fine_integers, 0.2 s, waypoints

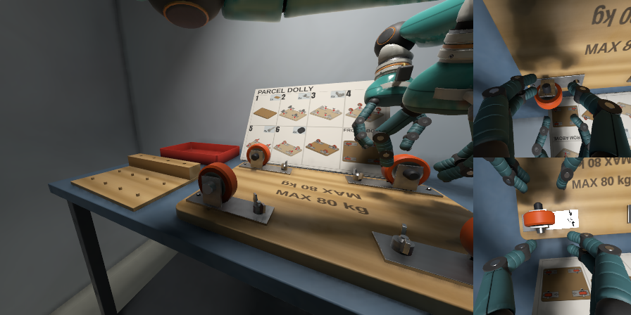R 576 -270 103, -32 11 -94, 35 94 -1, 48, tips 0 -33 146, 12 31 147, -12 32 147. L 470 -244 84, 35 -13 -93, 46 89 5, 48, tips 0 34 146, 12 -32 147, -12 -32 147. Base. Camera 190 12 157, 96 12 -25, 13 -99 0
57578,-27017,10255,-4982,-27577,-707,4761,0,-3317,14616,1151,3150,14696,-1152,3159,14675,46955,-24427,8444,6636,26787,-638,4819,0,3352,14592,1151,-3178,14669,-1151,-3176,14689,0,0,0

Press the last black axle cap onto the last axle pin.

57577,-27018,14556,-4987,-27562,-703,5985,0,-3941,14601,1151,3777,14677,-1151,3826,14657,47515,-19690,10027,9388,26446,-46,6035,0,3935,14575,1151,-3807,14651,-1152,-3837,14669,-12,7,-2
